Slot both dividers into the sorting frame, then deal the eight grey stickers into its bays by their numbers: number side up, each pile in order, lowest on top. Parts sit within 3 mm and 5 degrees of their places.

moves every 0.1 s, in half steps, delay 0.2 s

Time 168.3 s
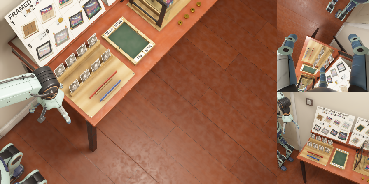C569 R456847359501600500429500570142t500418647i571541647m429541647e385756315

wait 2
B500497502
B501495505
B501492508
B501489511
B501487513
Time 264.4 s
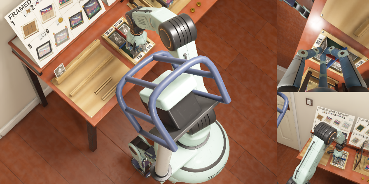C569 R538902451509599493425512565008t500488646i509507645m491507645e560776404

hold
hold
R485504514489500488500
R470508527480500477500
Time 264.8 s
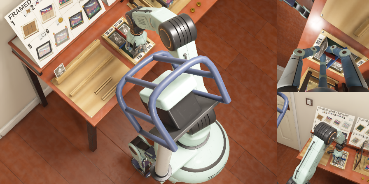C569 R538902451509599493425512565017t500483646i514508646m486508646e560776404

R464514532479502476500
R468516527484502482500
R471522524
R469528528500500500500
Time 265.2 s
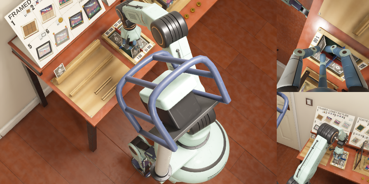C569 R532904457524595479429532563017t500483646i514508646m486508646e552788414

R456520541511500512500
R444504549518500521500
R464478529515500516500
R495458504
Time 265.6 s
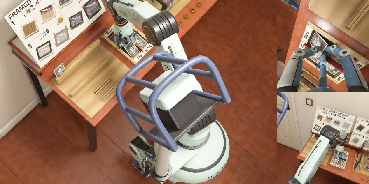C569 R522908465518597485427523564017t500483646i514508646m486508646e549794417

R510458490
R513472488
R510486493
hold
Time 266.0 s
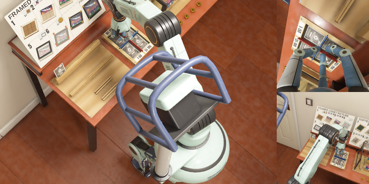C569 R523901465515598488426520565017t500483646i514508646m486508646e551788413

hold
hold
R479486488
R459468476
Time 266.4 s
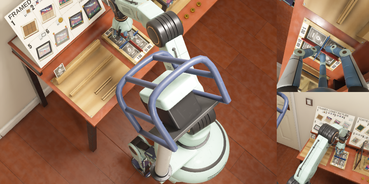C569 R523900464515598487426520565017t500483646i514508646m486508646e552787413

R440456463
R426450455
R418450451497500500500
R416458451
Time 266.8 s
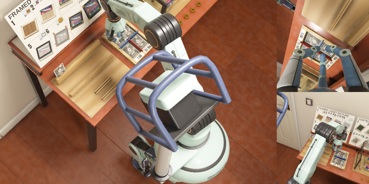C569 R511891457515598488426520565017t500483646i514508646m486508646e548784407

R414468449
R412476446
R408484444499500498500
R409492446
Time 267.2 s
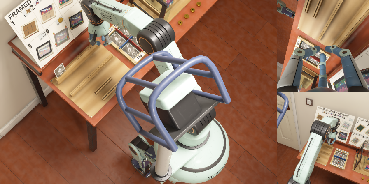C569 R493883446516598487427520565017t500483646i514508646m486508646e541785402

R409498446
R409500446498500501500
R408502444
R408504444497500500500
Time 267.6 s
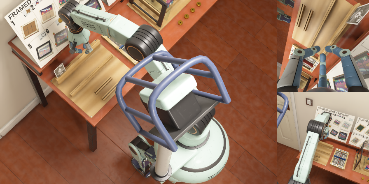C569 R470882432517598486427522565017t500483646i514508646m486508646e531792398

R413506448
R418506451
R440504463
R462504476
